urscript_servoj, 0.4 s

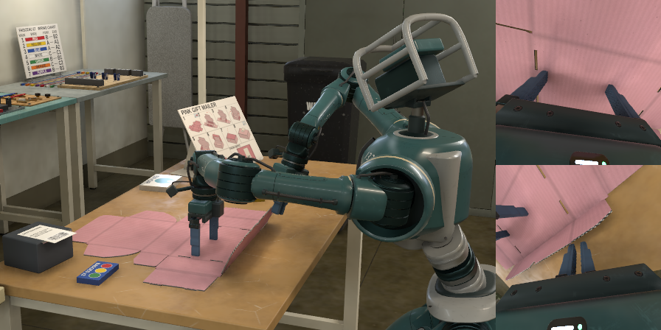R joints 126 37 -119 128 -83 55 -74, 379 -80 68, 23 21 -95, -30 -91 -28, 10. L joints 98 23 -102 82 99 -82 59, 518 91 15, 1 0 -100, 2 -100 0, 110. Torso joints 245. Base. Camera -152 1648 660, 33 -91 -25, -94 -34 1
servoj([2.1957, 0.6376, -2.0706, 2.2297, -1.4555, 0.9678, -1.2859]) # right
rq_move(232) # right
servoj([1.7170, 0.3993, -1.7850, 1.4287, 1.7211, -1.4312, 1.0261]) # left
rq_move(1) # left
set_torso([0.245])
set_base([0.000, 0.000, 0.0000])

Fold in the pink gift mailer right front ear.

servoj([2.2081, 0.5632, -2.0672, 2.2410, -1.3872, 1.1158, -1.5838]) # right
rq_move(223) # right
servoj([1.6956, 0.4004, -1.7958, 1.4282, 1.7153, -1.4151, 1.0173]) # left
rq_move(0) # left
